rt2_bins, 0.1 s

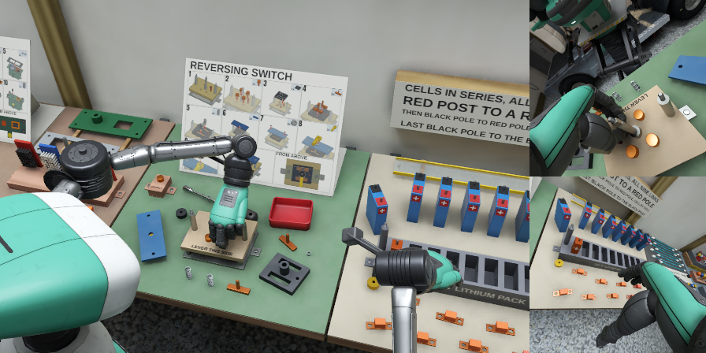R 535 -308 1069, 0 0 -100, 100 0 0, 96, tips 15 -12 123, 21 106 124, 4 106 125, -13 107 122, -28 104 102. L 491 151 909, -5 4 -100, 91 42 -3, 8, tips 15 -34 124, 23 -57 125, 5 -58 125, -10 -42 56, -22 -42 51. Base. Camera -41 -550 1926, 50 52 -69, 68 -73 -5

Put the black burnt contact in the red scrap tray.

0 128 128 128 128 128 128 0 128 128 128 128 128 128 128 128 128 128 128 128 128 128 128 128 128 129 128 128 128 255 128 128 128 128 128 128 128 128 128 128 128 128 128 128 128 128 128 128
